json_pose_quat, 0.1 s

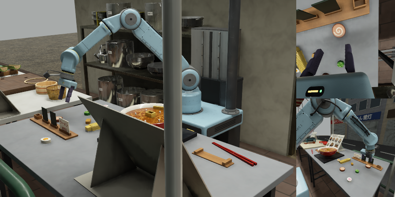R 609 -297 101, 39 0 -92, -1 -100 0, 58. Base. Camera 1309 1106 540, -64 -72 -29, -74 67 -3
{"arm": {"position": [0.609, -0.297, 0.101], "rotation": [0.001, -0.980, 0.007, -0.198], "gripper": 0.058}, "base": [0.000, 0.000, 0.000]}

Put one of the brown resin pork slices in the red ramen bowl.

{"arm": {"position": [0.635, -0.297, 0.085], "rotation": [-0.004, -0.981, -0.003, -0.192]}}
